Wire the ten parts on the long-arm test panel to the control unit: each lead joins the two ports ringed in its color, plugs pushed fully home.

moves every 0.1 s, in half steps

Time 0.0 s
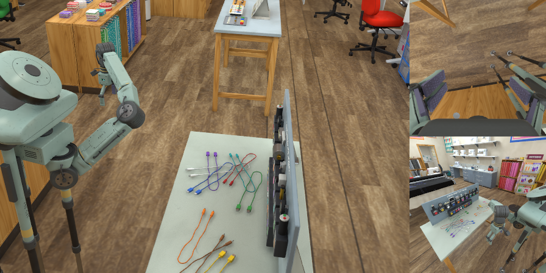C531 R394734712500600500467500405120e430715641

hold
R503506488498506516500
R507516469492516541490
R513516448489526568500
R515502432485532588483
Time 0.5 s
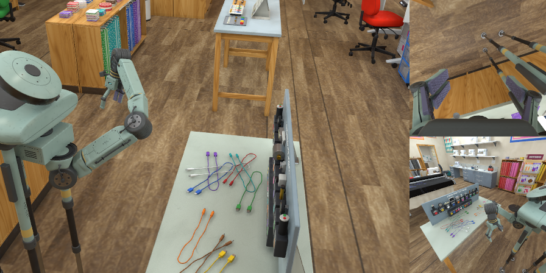C531 R395736706473596497460486410111e438724635

R517472418487536602500
R522442407487538610485
R533414398490536614500
R543390395494536615483e522638363
R553374392498538613500
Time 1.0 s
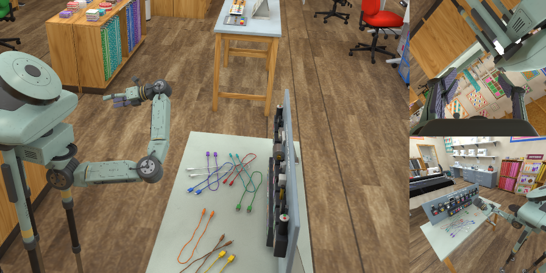C531 R402720682406532512470440426084e452757604

R561364391502538610486
R567366394501542604500
R572378404498544597483
R577394413495546589500e428568367
R582412421493548585484e416550372
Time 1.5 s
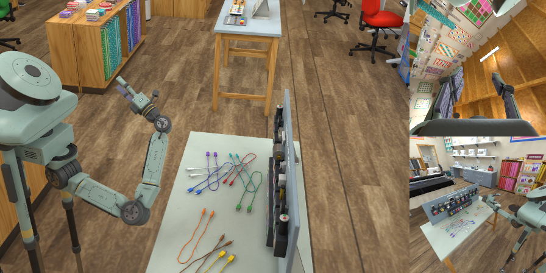C531 R420687656428451548504427432060e441784569

R586432419492552581500e402538374
R593450412492556581483e386522373
R600468395495560585500e359504368
R600488381499562585486e336484373
R596510361505566584500
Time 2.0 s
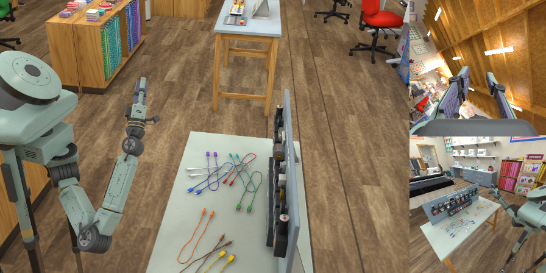C531 R447676627518429568522436427033e409787536

R584528344509566584500
R569548336513566581500e278426433
R551564338516564577500e281416467
R537582337518564575500
R522594343520562572500
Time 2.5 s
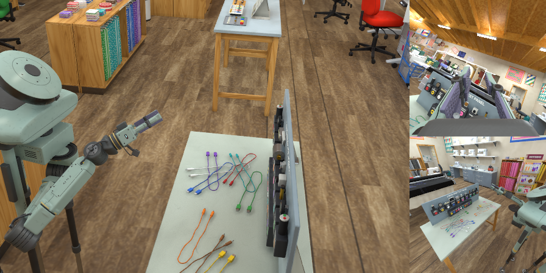C531 R461689589584457533514458410031e353769521

R508608344520562572500
R495614354517558569500e356390563
R479618357517554569500
R464618365519550568500
R444620373521546570500e444424558
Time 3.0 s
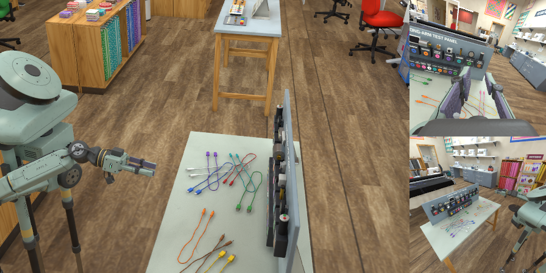C531 R456723546595522477483475405031e318744536

R427618379523542570500e463436550
R408608391527536570500e476448541
R391602401532532571500e489462527
R371592417538526572500e502492502
R361576440542518570500
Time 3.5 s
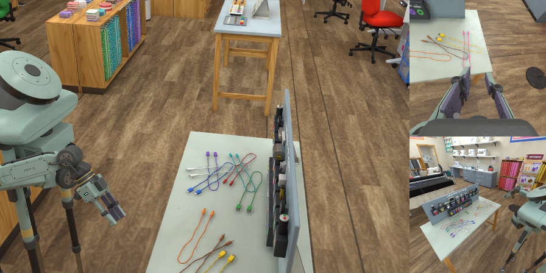C531 R432747522559575469469485406031e312734545

R367558462543510562500
R389536481537504546500e501486508
R427518494527502529500e503488506
R470506497
R496502498502500504500
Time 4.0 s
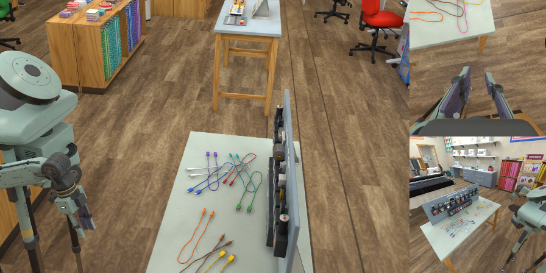C531 R407756517527596491467501405031e311733546

hold
R502500500
hold
E497502
R502500500 E482514
E460530
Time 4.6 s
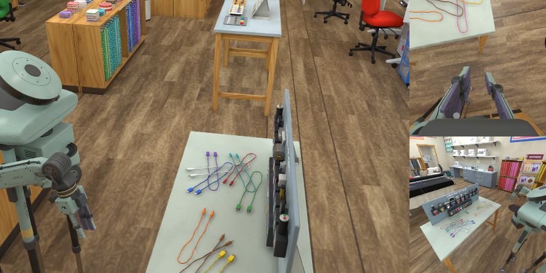C531 R407756517526596491468500405031e311733546

E447540
E453535
hold
hold
hold
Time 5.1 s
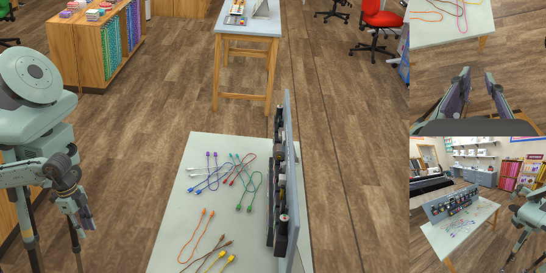C531 R408756517526596491467500405031e311733546

hold
hold
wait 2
Re504508492
Re507522483
hold
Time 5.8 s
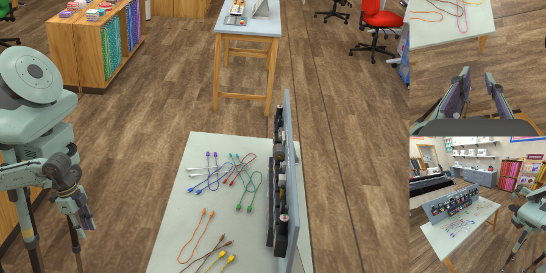C531 R408756517526596491468500405031e312735544

hold
hold
hold
B505502502
B515505506
B527510511
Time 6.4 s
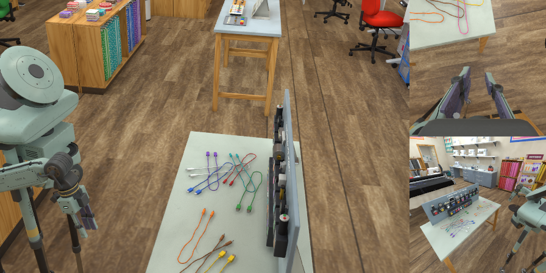C531 R410756517527596491468500405031e315736544

B538514515
B547518519
B554521522
B559522524
B561523525
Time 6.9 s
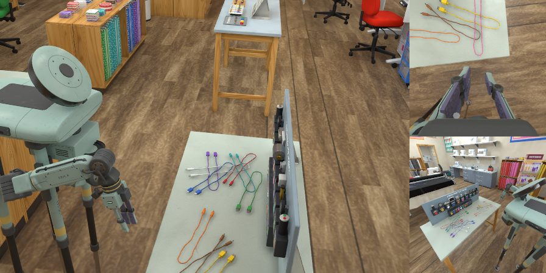C531 R446756526527596493475500403031e348736545

B562524526
B560523525
B556521523
B549519520
B540515516
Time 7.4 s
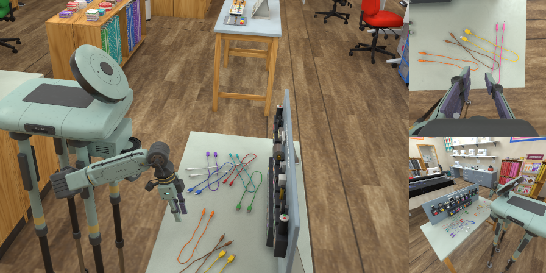C531 R487757540527596496484500401031e388736551

R496498499500500500500 B531512513
B520508508
B509504504
hold
hold
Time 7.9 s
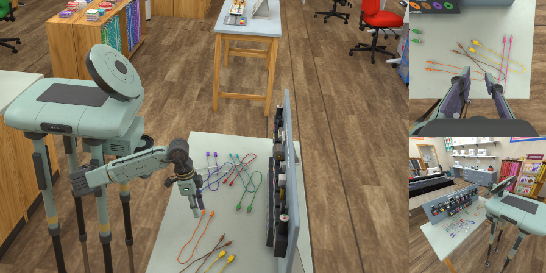C531 R500757546527596496486500401031e401735554

hold
R500500502
hold
hold
hold
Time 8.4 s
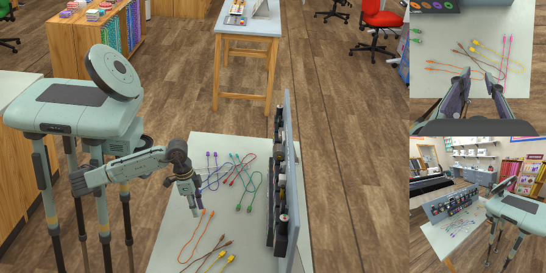C531 R499756546527596496486500401031e401736554

R526522496500492502500
R555548492500478502500
R581572489499452506500e577534459
R593586485499428508500e601544456
R597598486497414510500e613554458
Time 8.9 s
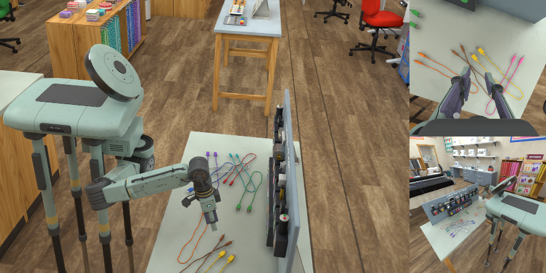C531 R514770543523597505519500402031e416742546

R591604487495414509500e608562467
R575610489493416507500e594562477
R553610493493422507500e573554488
R530594496493442505500e544544494
R512570498494466501500e514536496
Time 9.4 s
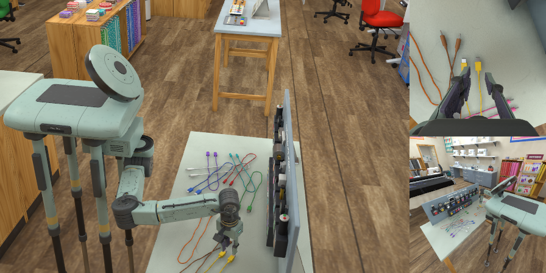C531 R532800541508599512580501440031e439757540

R502536498498484498500
hold
hold
R500500500
R500504500
R500522500498502500500
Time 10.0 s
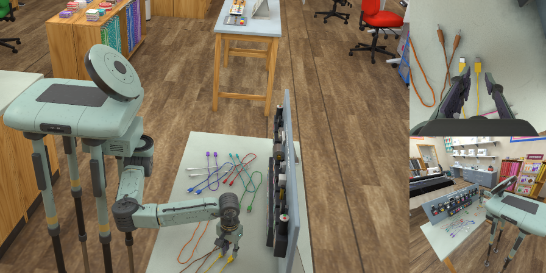C531 R532803541508599512582500443031e439760540

R500540500
R500544502
R500538500
R500524500e498506500
R500512500
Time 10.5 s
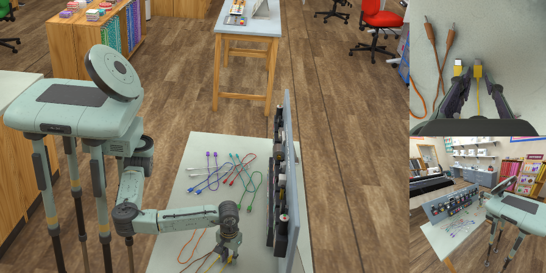C531 R532812541508599511582500443031e438765540

R500504500
hold
R500504500500502500470
hold
hold
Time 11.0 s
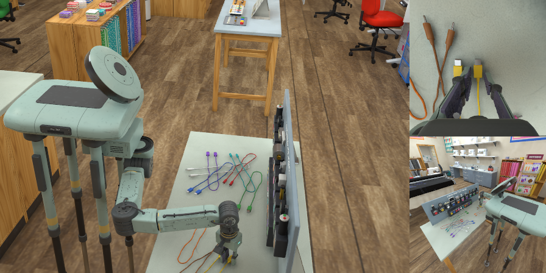C531 R532812541508599511581500442024e438765540

hold
hold
hold
hold
hold
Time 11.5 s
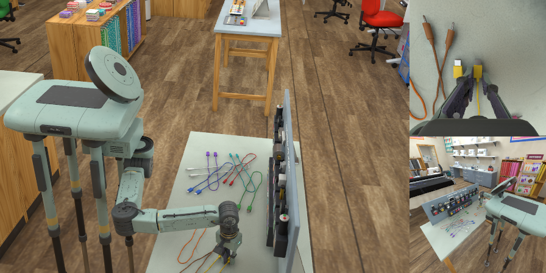C531 R532813541508599511581500442016e438765540

hold
hold
Re502514500
Re506538497
hold
Re512562502
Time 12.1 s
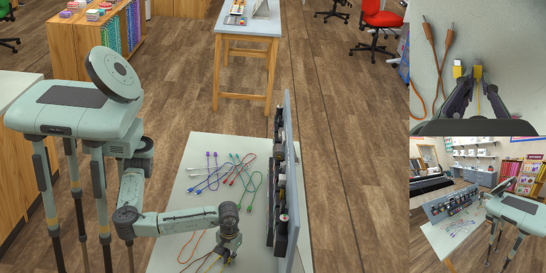C531 R532813541508599510581500442016e439769540

Re515574504
R496482501
R488448502
R478408501500502500500e494448497
R476376499500506500500
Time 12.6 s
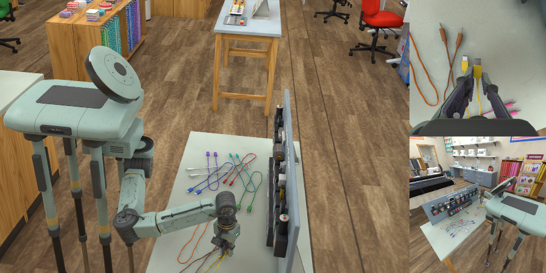C531 R529799541508599510581499441016e440773540

R475364497502508500500
R477362493502510500500e503420506
R480362489501512496500e499420508
R482360486503512490500e499428510
R485360482505510479500e491438511
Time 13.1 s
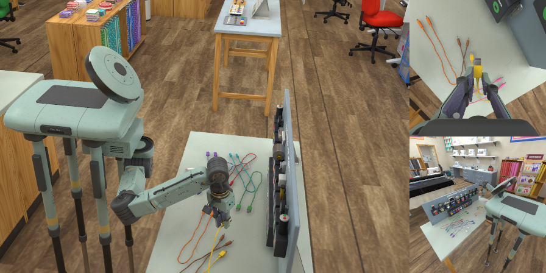C531 R523761538515598511574496433016e440753541

R487362480510510468500e481450511
R489364481513510460500e479466507
R489358481514510454500e477474507
R491358479515510449500e479478507
R491362479517510449500e483482506
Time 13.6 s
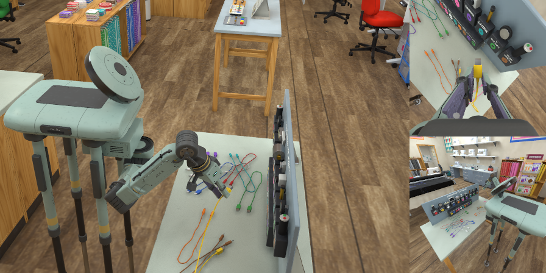C531 R520724533553583519563478425016e435743544

R491362479519510449500e485482508
R489360479519510449500e493480507
R489356479521508447500e495480509
R491358479521508449500e499478510
R489358479521508449500e507476509
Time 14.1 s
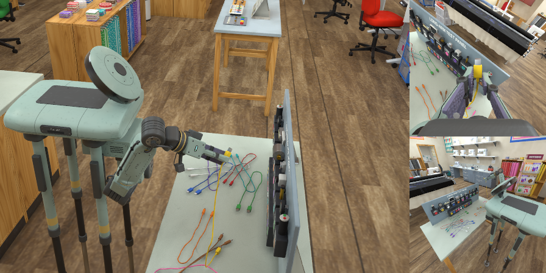C531 R518690529582550526546468417016e433736546

R489356479521506449500e512476511
R489354477523506448500e514472512
R489356479523504450500
R491364495522504457500e534470515
R497404506514504472500e530484512
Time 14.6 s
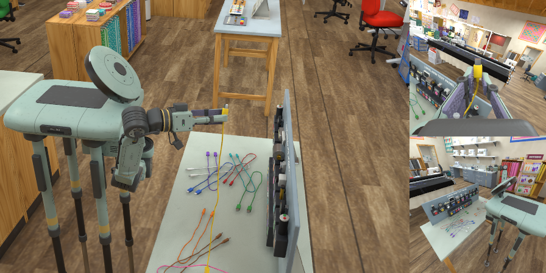C531 R514649526596503529528470409016e439726550

R501458506506502487500
hold
hold
hold
hold
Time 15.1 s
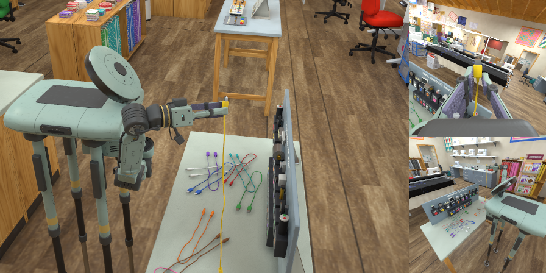C531 R514647526596500528527471408016e441725551

hold
hold
hold
hold
hold
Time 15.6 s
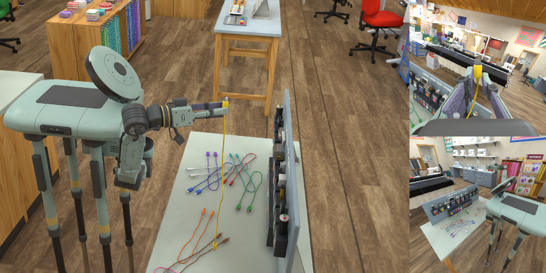C531 R514647526596500528527471408016e441725551

hold
hold
hold
hold
hold
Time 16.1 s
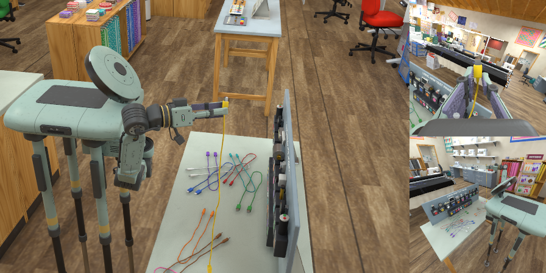C531 R514647526596500528527471408016e441725551

hold
hold
hold
hold
hold
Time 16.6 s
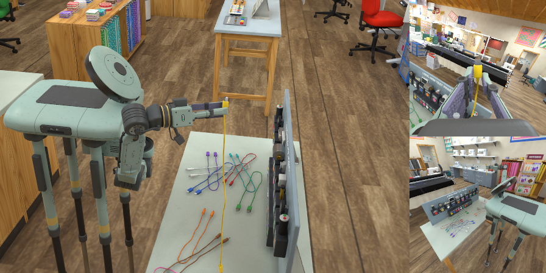C531 R514647526596500528527471408016e441725551

hold
hold
hold
hold
hold
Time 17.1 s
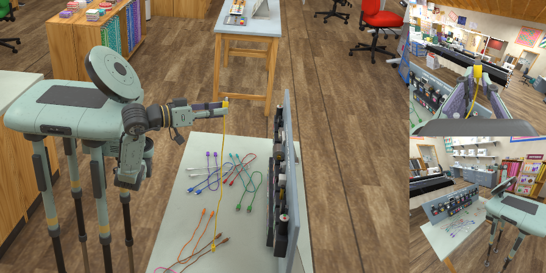C531 R514647526596500528527471408016e441725551

hold
hold
hold
hold
hold
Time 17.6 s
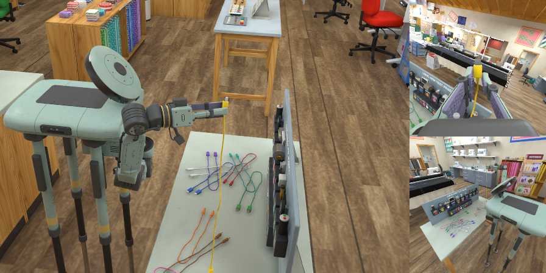C531 R514647526596500528527471408016e441725551

hold
hold
hold
hold
hold
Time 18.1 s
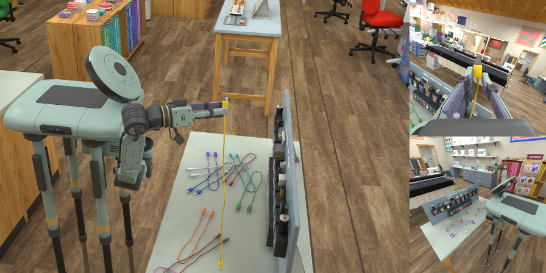C531 R514647526596500528527471408016e441725551

hold
hold
hold
hold
hold
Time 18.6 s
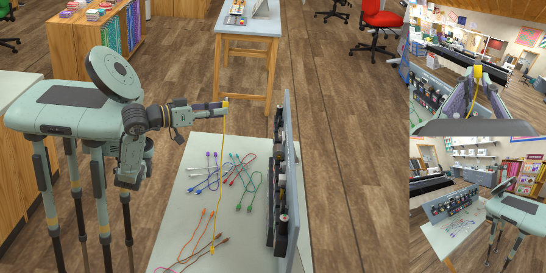C531 R514647526596500528527471408016e441725551

hold
hold
hold
hold
hold
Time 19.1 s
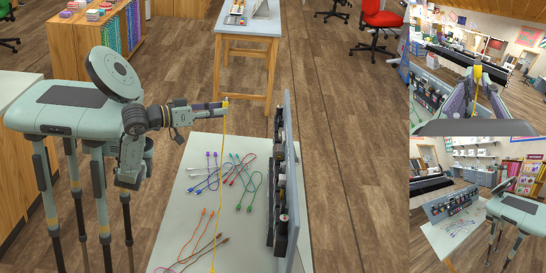C531 R514647526596500528527471408016e441725551

hold
hold
hold
hold
hold
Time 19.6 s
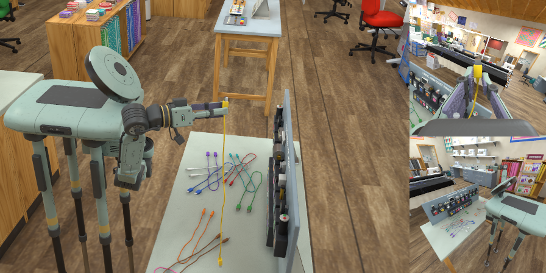C531 R514647526596500528527471408016e441725551

hold
hold
hold
hold
hold
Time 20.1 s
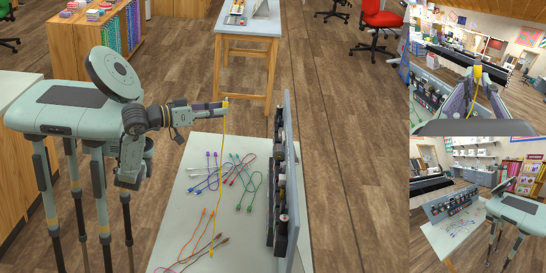C531 R514647526596500528527471408016e441725551

hold
hold
hold
hold
hold
